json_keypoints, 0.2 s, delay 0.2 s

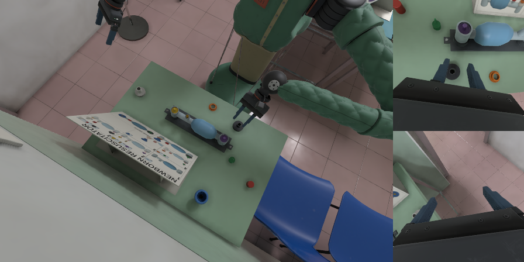R 659 -524 979, 56 -27 -79, -43 -90 0, 110. L 611 175 882, 62 -10 -78, -15 -99 0, 43. Base. Camera 980 138 1630, -28 -12 -95, -57 82 6
{"right": {"points": [592.0, -491.6, 1073.3, 686.9, -465.2, 978.8, 630.7, -582.4, 979.0]}, "left": {"points": [536.7, 186.3, 975.6, 605.9, 143.9, 881.8, 615.4, 205.7, 881.7]}, "base": [0.0, 0.0, 0.000]}

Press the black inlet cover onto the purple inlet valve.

{"right": {"points": [593.2, -492.2, 1072.9, 688.0, -465.8, 978.3, 631.6, -583.0, 978.6]}, "left": {"points": [531.5, 193.1, 948.8, 601.7, 153.7, 854.4, 608.8, 215.8, 854.5]}, "base": [0.0, 0.1, 0.000]}
